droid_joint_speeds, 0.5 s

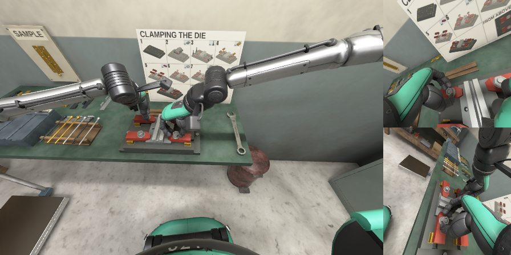R joints 124 36 -120 120 92 -32 15, 413 19 84, 1 0 -100, 39 92 0, 24, tips 15 28 125, 24 67 125, 6 66 125, -10 40 66, -22 39 59. L joints 91 49 -86 119 48 -86 82, 511 131 84, 1 1 -100, -98 -20 -1, 23, tips 15 -27 124, 24 -66 125, 7 -65 126, -10 -40 66, -22 -40 59. Torso joints 231. Base. Camera 142 -7 428, 64 -7 -76, -9 -100 1

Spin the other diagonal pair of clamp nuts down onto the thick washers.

[-0.82, 0.01, 0.86, -0.50, 0.72, -0.86, -1.90, 1.00, 0.005, 0.034, -0.012, -0.004, -0.015, -0.004, 0.000, -0.017, -0.006, 0.000, 0.000, -0.007, -0.001, 0.001, -0.006, 0.13, -0.44, -0.12, -0.36, 0.23, -0.72, 1.13, 1.00, 0.004, -0.036, -0.014, -0.002, 0.016, -0.006, -0.002, 0.017, -0.009, 0.000, 0.002, -0.004, 0.002, 0.000, -0.004, -0.002, 0.000, 0.000, 0.000]
